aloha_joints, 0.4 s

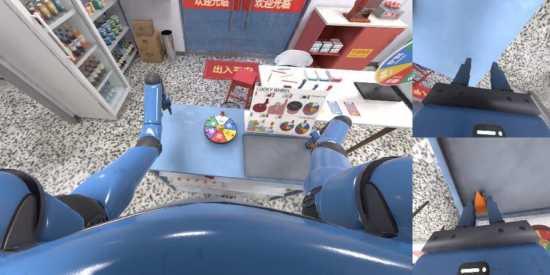R joints 49 49 31 0 -80 -44, 474 -674 39, 0 0 -100, 10 99 0, 29. L joints 1 40 71 0 -111 12, 653 224 164, 0 0 -100, -23 97 0, 44. Torso joints 750. Base. Camera 97 -3 809, 50 -2 -87, -3 -100 0
[0.015, 0.700, 1.232, 0.002, -1.931, 0.216, 0.47, 0.861, 0.855, 0.541, -0.001, -1.395, -0.759, 0.30, 0.750, 0.000, 0.000, 0.000]

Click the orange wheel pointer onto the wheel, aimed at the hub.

[0.015, 0.700, 1.232, 0.002, -1.931, 0.216, 0.47, 0.861, 0.851, 0.554, -0.001, -1.404, -0.759, 0.01, 0.750, 0.000, 0.000, 0.000]
